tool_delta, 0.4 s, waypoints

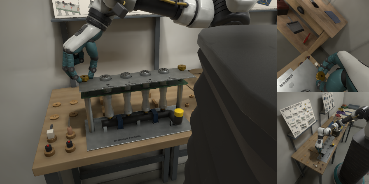R -155 201 520, 1 100 0, -88 1 -48, 18, tips 15 30 124, 24 64 125, 7 63 125, -10 40 62, -21 39 56. Base. Camera 393, -1 44 90, 100 2 0

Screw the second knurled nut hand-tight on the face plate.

R501501499499500596485t503517495i498491497m499490496r500500496l500500497
